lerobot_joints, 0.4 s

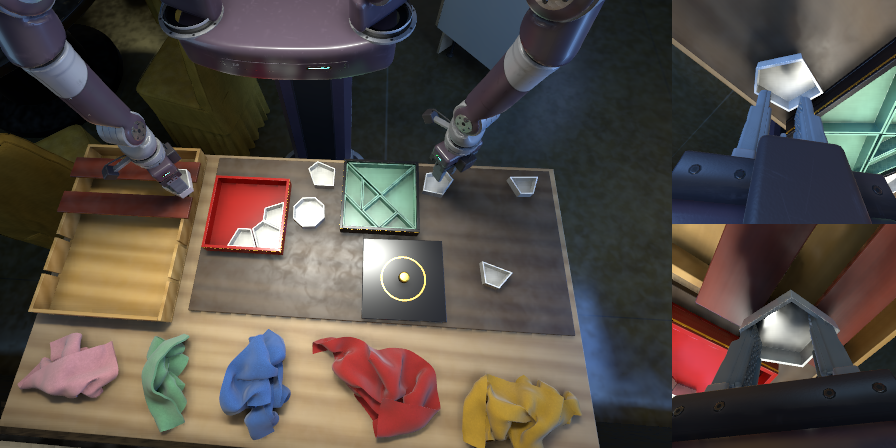R joints 23 25 60 95 -14 -1 -144, 304 -289 890, 0 0 -100, -71 -71 0, 48. L joints 45 46 27 119 0 -12 -10, 240 368 889, -1 0 -100, 57 -82 0, 27. Torso joints 839. Base. Camera 664 157 1645, -34 -5 -94, -7 100 -3
{"right_j1.pos": 22.6, "right_j2.pos": 25.5, "right_j3.pos": 59.8, "right_j4.pos": 95.3, "right_j5.pos": -14.0, "right_j6.pos": -0.8, "right_j7.pos": -143.6, "right_grip.pos": 51, "left_j1.pos": 45.0, "left_j2.pos": 46.3, "left_j3.pos": 26.9, "left_j4.pos": 118.9, "left_j5.pos": 0.1, "left_j6.pos": -11.7, "left_j7.pos": -10.4, "left_grip.pos": 29, "t1.pos": 839.2, "forward.pos": 0.0, "left.pos": 0.0, "turn_left.pos": 0.0}

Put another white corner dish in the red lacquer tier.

{"right_j1.pos": 22.6, "right_j2.pos": 25.5, "right_j3.pos": 59.7, "right_j4.pos": 95.4, "right_j5.pos": -14.0, "right_j6.pos": -0.8, "right_j7.pos": -143.6, "right_grip.pos": 58, "left_j1.pos": 44.8, "left_j2.pos": 53.0, "left_j3.pos": 28.7, "left_j4.pos": 113.4, "left_j5.pos": 0.5, "left_j6.pos": -15.3, "left_j7.pos": -10.6, "left_grip.pos": 29, "t1.pos": 839.2, "forward.pos": 0.0, "left.pos": -0.2, "turn_left.pos": 0.0}
